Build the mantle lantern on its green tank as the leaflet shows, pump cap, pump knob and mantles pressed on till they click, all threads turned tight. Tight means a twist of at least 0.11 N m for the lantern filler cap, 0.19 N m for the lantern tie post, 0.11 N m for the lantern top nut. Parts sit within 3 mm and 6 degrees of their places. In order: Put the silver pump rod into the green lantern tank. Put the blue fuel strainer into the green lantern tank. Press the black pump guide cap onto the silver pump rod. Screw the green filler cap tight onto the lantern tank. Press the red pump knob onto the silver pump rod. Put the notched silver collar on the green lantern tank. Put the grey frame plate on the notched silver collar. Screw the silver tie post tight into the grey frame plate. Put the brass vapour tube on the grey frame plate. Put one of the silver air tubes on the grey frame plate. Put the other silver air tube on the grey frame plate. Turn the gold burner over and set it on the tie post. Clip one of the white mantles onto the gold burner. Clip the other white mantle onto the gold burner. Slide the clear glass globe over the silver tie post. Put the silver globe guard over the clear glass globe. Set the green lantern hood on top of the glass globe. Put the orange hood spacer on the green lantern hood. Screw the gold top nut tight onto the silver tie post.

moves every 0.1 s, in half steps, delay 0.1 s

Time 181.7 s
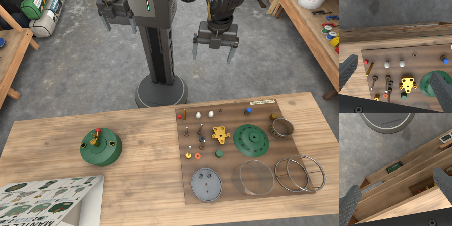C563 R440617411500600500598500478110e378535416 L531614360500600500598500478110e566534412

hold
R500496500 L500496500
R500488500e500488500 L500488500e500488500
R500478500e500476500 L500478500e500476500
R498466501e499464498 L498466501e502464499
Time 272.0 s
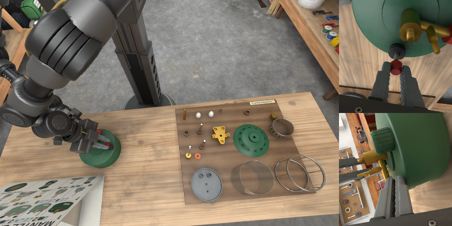C563 R404663310582530451475595516003e303612379 L428654293537593498505500600017e447553313

L500504500
L499508498
L499512498502500499500
L500510500
L500510500
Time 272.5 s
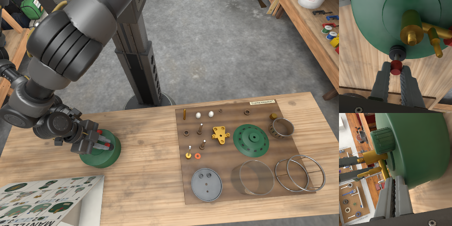C563 R404663310582530451475595516003e303612378 L428656293537593498505500600017e446554314

L500508500
L500510500
L499510498
L499508498
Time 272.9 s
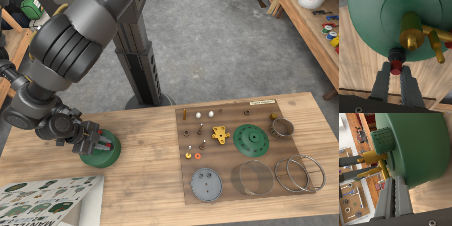C563 R404663310582530451475595516003e303612378 L428658293537593499505499600017e446556314

hold
hold
L500508500
L500512500
L500514500
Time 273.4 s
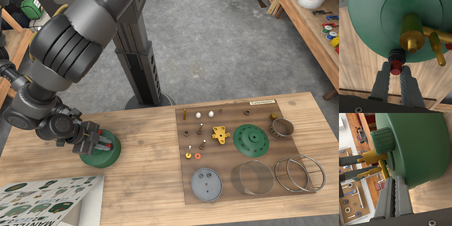C563 R404663310582530451475595516003e303612378 L428658293538593498505500600017e445556314

L500518500
L500520500
L502522499
hold
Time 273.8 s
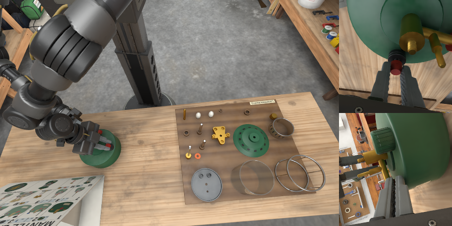C563 R404663310582530450475595515003e303612378 L428658293538592498505500600017e445557314

hold
L500516500
L500512500
L500510500
hold
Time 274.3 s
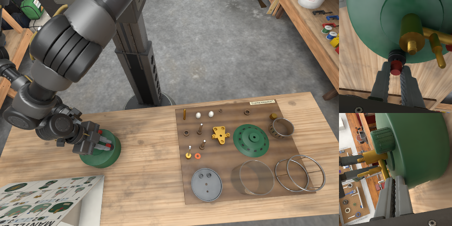C563 R404663310582530450475595516003e303612379 L428658293538592498505500600017e445557314

hold
L500510500501500502540
L500510500501500502540
L500510500501500502540
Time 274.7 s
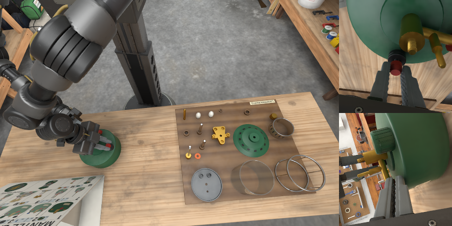C563 R404663310582530450475595516003e303612379 L428659293538593498505500600025e445557314

L501502497501500502540
L500500500501500502540
L500498500500500500535
L499500498
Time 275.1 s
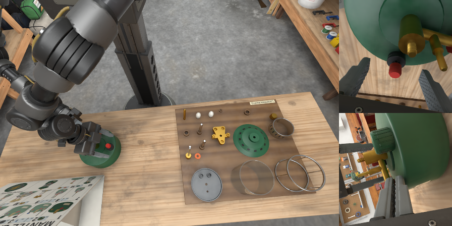C563 R404663310582530451475595516003e303612379 L428659293537593499505499600083e446557314

hold
hold
hold
L500486500
L500462500
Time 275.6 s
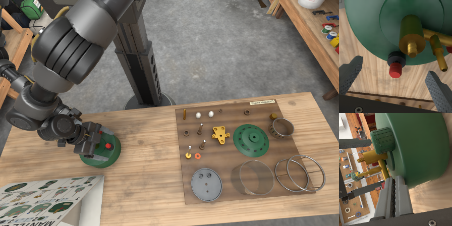C563 R404663310582530451475595516003e303612379 L428659293537593499505499600096e446557314

L499430498
L499404498
L508386498500498500500e522400494
L522376501498492501500e534384498
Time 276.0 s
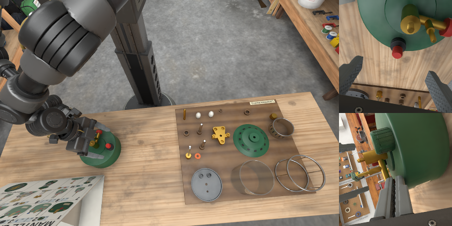C563 R404663310582530451475595516003e303612379 L428647293537593498505500600096e448547312

L553396504495482503500e562384496
L594442512489466505500e604420483
L628486514486454509500e637462472
L638514513484450509500
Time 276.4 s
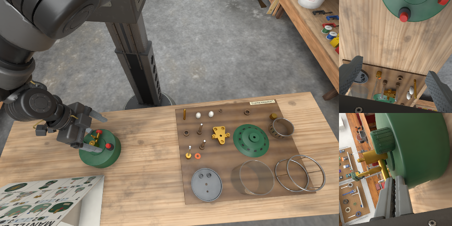C563 R404663310582529451475596515003e303612378 L438627294535593498493505600096e461526311

L640526513484450509500
L635528515486452509500
L635528517486450509500
L635528517486450509500
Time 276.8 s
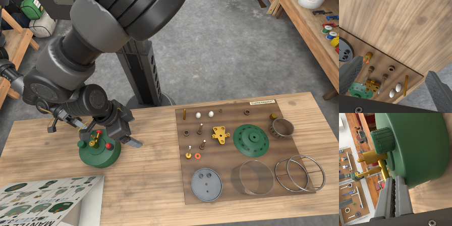C563 R404663310582530451475595516003e302612379 L466631297529596499459514590096e492526307

L635528515488450508500
L636528514488450508500
L635528515488450508500e652540558
L635526515488450508500e653546575
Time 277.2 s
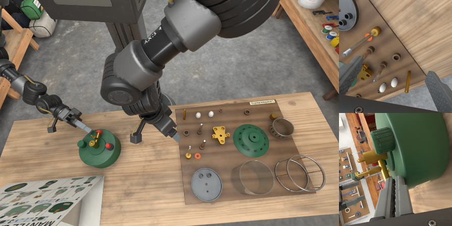C563 R404663310582530451475595516003e303612379 L494636301524597499430518569096e523531313

L635526515490450507500
L635528515490450507500
L632526514491450509500e613546602
L635526515493448508500e602548607
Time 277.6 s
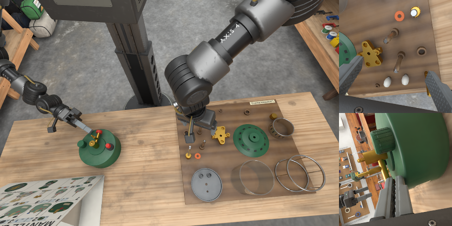C563 R404663310582530451475595516003e302612379 L521642304518598499409517538096e551539329

L637528516493448508500e583542603
L635528515493450508500e566534595
L634526513493450508500e552528584
L636526512494448507500
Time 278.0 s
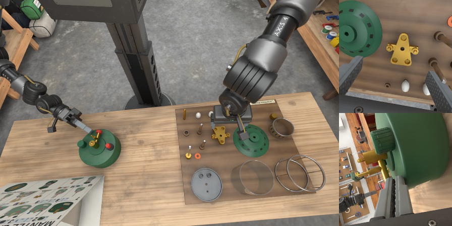C563 R404663310582530451474595516003e302612379 L549647307512599500401512503096e569548350

L634526513494448507500
L634526513496448506500
L634524513496448506500
L629524513496450506500
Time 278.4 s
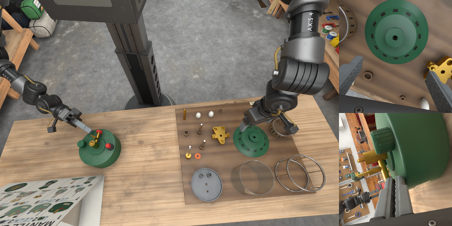C563 R404663310582530451475595516003e302612379 L576653310506600500406506466096e575552362

L618522512498454505500
L603520510498460505500
L584516505499468503500
L563512504501476502500
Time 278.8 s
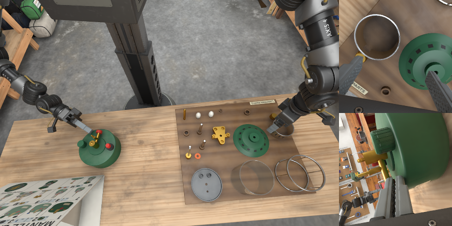C563 R404663310582530451474595516003e302612379 L601657313501600500422501437096e574555360

L540508501500484500500
hold
L504502498
L499500498500500500500
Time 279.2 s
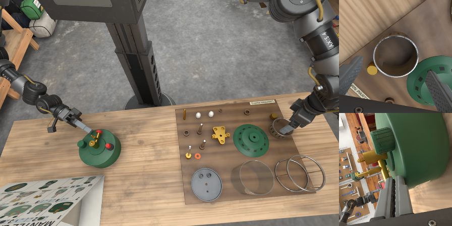C563 R404663310582530451475595516003e302612379 L610659314500600500430500428096e571559355

hold
hold
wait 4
L498500496
hold
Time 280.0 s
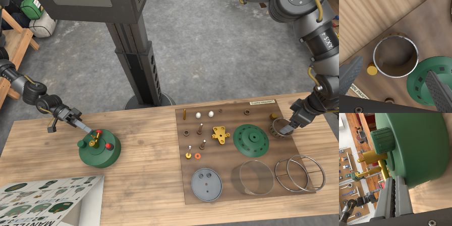C563 R404663310582530451475595516003e302612379 L610659314500600500430500428096e570560354

hold
hold
L500522500
L500544500
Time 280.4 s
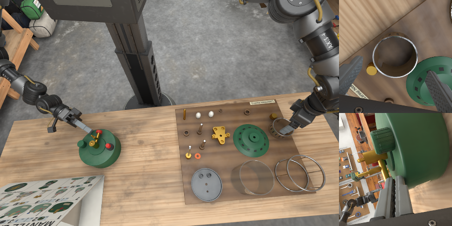C563 R404663310582530451475595516003e302612379 L610659314500600500430500428096e570560354

L499558498
L499556498
L499546498
L500532500
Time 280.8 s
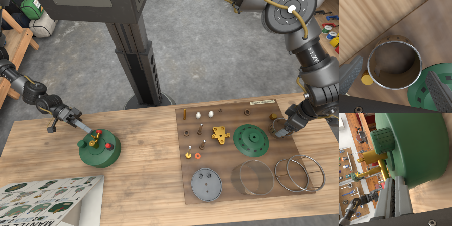C563 R404663310582530451475595516003e302612379 L610669314500600500430500428096e567568351

L500518500
hold
hold
hold
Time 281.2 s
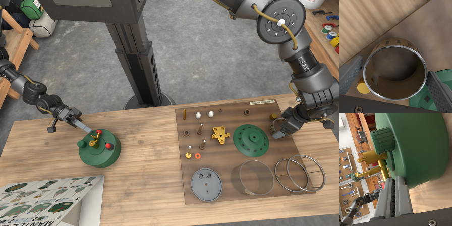C563 R404663310582530451475595516003e302612379 L610674314500600500430500428096e565572350

L499500498500500500460
L499500498500500500460
L500500500500500500460
L500500500500500500460
L500500500500500500490
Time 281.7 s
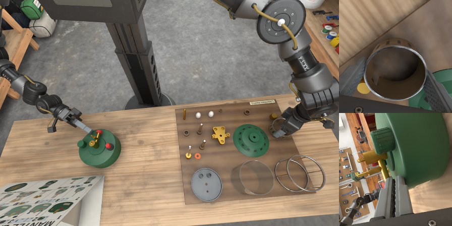C563 R404663310582530451475595516003e302612379 L610674314500600500430500428082e565572350

L499500498500500500490
L499492498500500500490
L499480498
L500460500
L497442499
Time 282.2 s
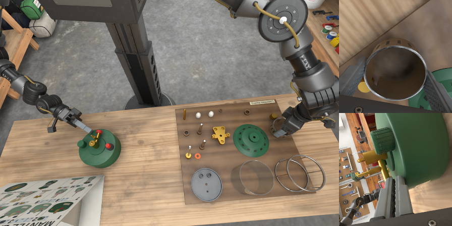C563 R404663310582530451475595516003e302612379 L610672314500600500430500428082e566570350

L487420500502498499500
L466406498502494499500
L435412492501486502500
L400436489501478502500
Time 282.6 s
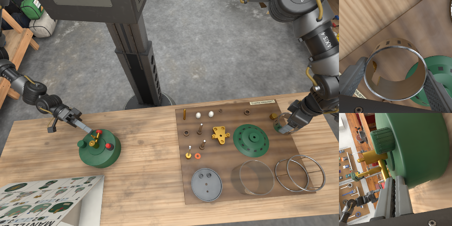C563 R404663310582530451475595516003e302612379 L608657314501600500432500427082e572558357

L375462487501472502500
L366478487500470500500
L364486486501468502500
L361488485501468502500
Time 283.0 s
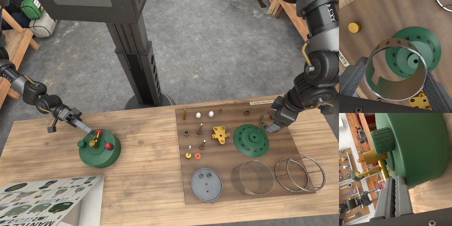C563 R404663310582530451475595516003e302612379 L585648312501600499446500416082e576552366

L361490485501468502500
Re501500502 L362490487501468502500e482492456
L359490486501468502500
L361490485501468502500
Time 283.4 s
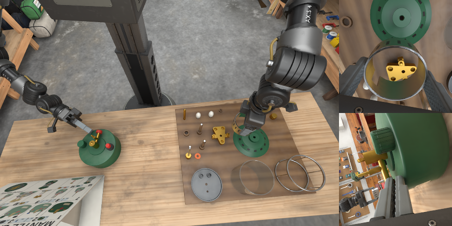C563 R404663310582530451475595516003e303612379 L558645309501600499466500406082e575551362

L359490486501468502500
L362490487503468501500
L362490487500468500500e442496412
L362490487500468500500e432494410
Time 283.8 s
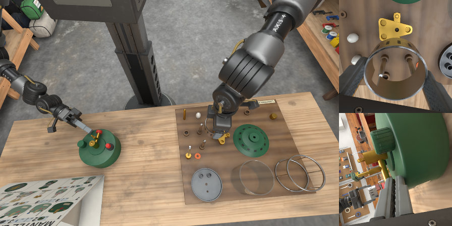C563 R404663310582530451475595516003e303612379 L530643306500600499488499401082e567551348

L362488487500470500500e422490408
Re498504501 L362488487501468502500e409482408
L364488486501468502500e403482415
L363488484501468502500e390480419
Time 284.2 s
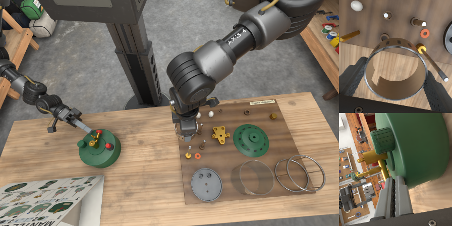C563 R404663310582530451475595516003e302613379 L502641304501600499509499400082e551549329

L364490486500470500500e379478424
L364488486500468500500e377480433
L364488486500468500500e377488444
L363488488500468500500e375498454
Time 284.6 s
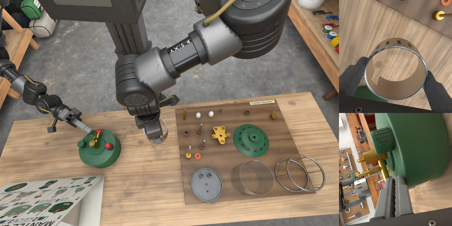C563 R404663310582530451475595516003e303613379 L475638301501600499531499405082e528544313

L366490487500470500500e367482464
L366488487500470500500e369480474
L365486485498470501500e373488483
L368490486499470503500e376498493
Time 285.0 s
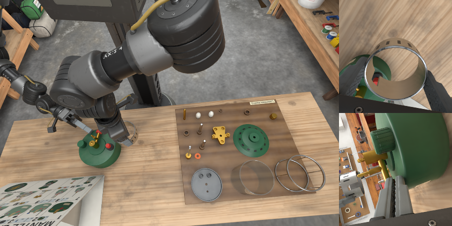C563 R404663310582530451475595516003e303613379 L447636298501600500551499414082e501542305

L378490488501472502500e380484502
L389492489500474500500e385488509
L410502491498478501500e408504511
L430518492498484501500e432520509
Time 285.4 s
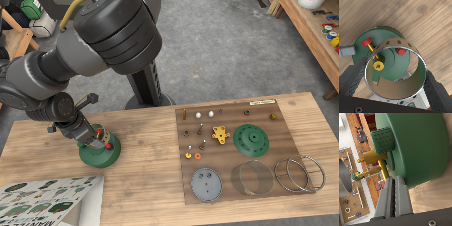C563 R404663310582530451475595516003e303612379 L422634296501600500567499426082e476540305

L457532493498490501500e455528507
L480534496e476526505
L495526498e492520502
Le500508500
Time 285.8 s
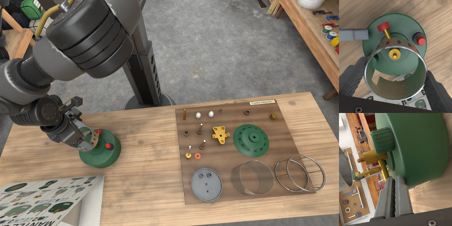C563 R404663310582530451475596516003e303613379 L412639295501600500573499432082e466545307

L500504500
hold
hold
L499504498
L499508498503500501500
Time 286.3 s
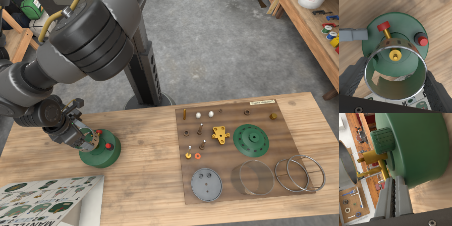C563 R404663310582530451475595516003e303613379 L412641295500600499573499432082e465546307

L500510500
L502510499
L501510497
L499510498
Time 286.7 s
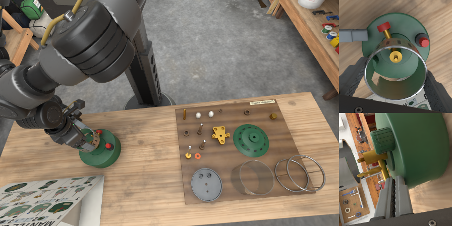C563 R404663310582530451475595516003e303613379 L412642295500600500573500432082e466547307

L500518500
L500526500
L500540500
L499550498
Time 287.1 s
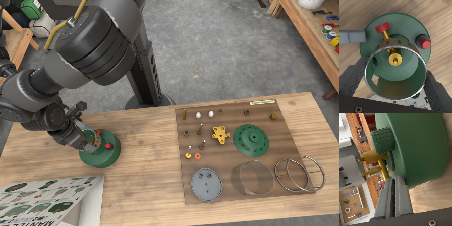C563 R404663310582530451475595516003e303613379 L412646295500600500573500432082e465550307

L499552498e486528504
L500548500e486524504
L500538500e493524503
L502532499
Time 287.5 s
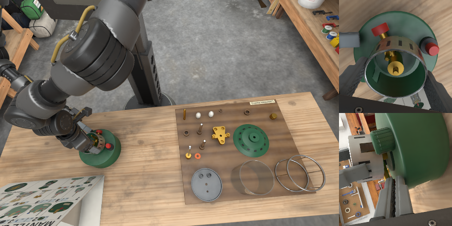C563 R404663310582530451475595516003e303612379 L411655294500600501573501432082e463555307

L502528499
L502528499499500498500
hold
L502528499
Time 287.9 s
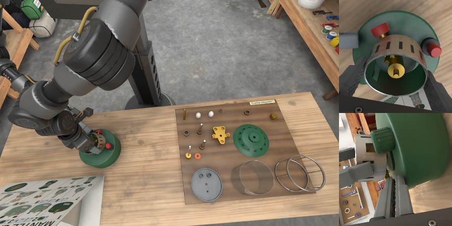C563 R404663310581530450474595515003e303612379 L411656295500600500573500432082e463556308

hold
L502520499
L500506500500500500500
L500494500496500502500
L499484498489500509500
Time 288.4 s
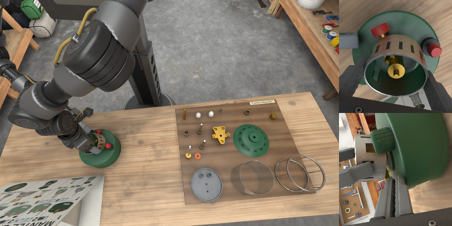C563 R404663310582530450475595516003e303613379 L411656295500600500573500432082e463556307

R497506497 L499474498483506516500
L499474498481518522500
L499478498482542524500
L497486499484572523500e568484491
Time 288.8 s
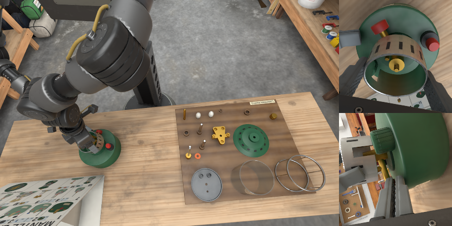C563 R404663310582530451475595516003e303612379 L411652294488599489567500426082e471554305

L498490501490598518500e554480493
L498494501496612511500e530478497
L498496501500618504500
L498498501501620502500
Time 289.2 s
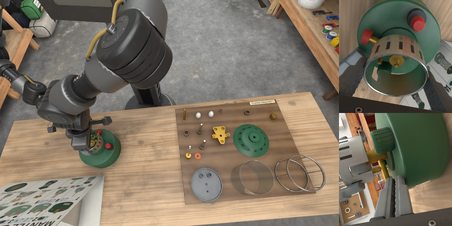C563 R404663310582530451475595516003e302613379 L411650295472596498505499400082e482550304

L499502503500616500500
L501502502500608500500e446492507
L501504502500586500500e454506506
L500506500500552500500
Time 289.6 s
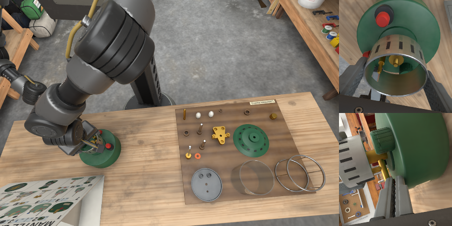C563 R404663310582530451475595516003e303612379 L411650295479596519433499426082e475547305

L500506500500526500500
hold
hold
hold
